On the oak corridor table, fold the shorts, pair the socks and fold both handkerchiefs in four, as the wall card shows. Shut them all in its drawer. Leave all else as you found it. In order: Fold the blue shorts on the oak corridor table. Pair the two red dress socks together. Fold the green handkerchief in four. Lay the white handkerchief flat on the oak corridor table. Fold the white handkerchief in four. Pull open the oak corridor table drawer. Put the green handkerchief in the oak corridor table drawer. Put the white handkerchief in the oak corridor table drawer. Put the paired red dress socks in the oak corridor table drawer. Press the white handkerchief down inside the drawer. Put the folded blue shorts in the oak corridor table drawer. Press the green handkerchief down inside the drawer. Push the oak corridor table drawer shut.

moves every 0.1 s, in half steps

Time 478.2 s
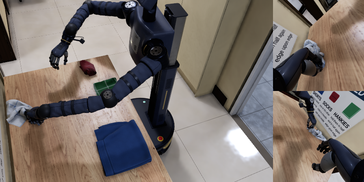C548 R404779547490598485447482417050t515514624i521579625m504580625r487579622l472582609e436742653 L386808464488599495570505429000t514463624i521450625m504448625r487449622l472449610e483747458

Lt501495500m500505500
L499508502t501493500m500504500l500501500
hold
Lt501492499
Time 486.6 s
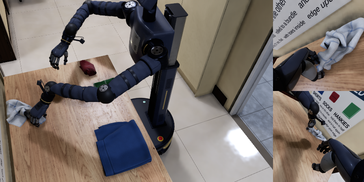C548 R404779547490598485447482417050t515514624i521579625m504580625r487579622l472582609e436742653 L385808466499600499572501570033t515482625i521432626m504436626r488432622l473424610e479742460

Lt501494500i500505500m500506500r500505500l500503500
Lt500494500i500506500m500506500r500505500l500503500
Lt500493500i500506500m500506500r500505500l500504500
Lt500493500i500506500m500506500r500505500
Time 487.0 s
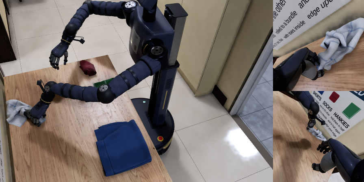C548 R404779547490598485447482417050t515514624i521579625m504580625r487579622l472582609e436742653 L385808466499600499572501570021t515478625i521439626m504443626r488439622l473428610e479742460

Lt500492500i500506500m500506500r500505500l500504500
Lt500492499i500506499m499506499r500505500l500505500
Lt500491499i500506499m499506499r500505500l500505500
Lt500492500i500506500m500505500r500505500l500506500
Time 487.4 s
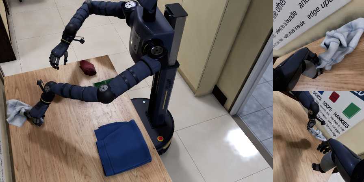C548 R404779547490598485447482417050t515514624i521579625m504580625r487579622l472582609e436742653 L385808466499600499572501570006t515470625i521447625m504451625r488445622l472434610e479742460

Lt500494500m500504500r500505500l500506500
Lt500493499i500506499r500505500l500506500
Lt500491499r500505500l500506499
Lt500491499r500505500l500506499
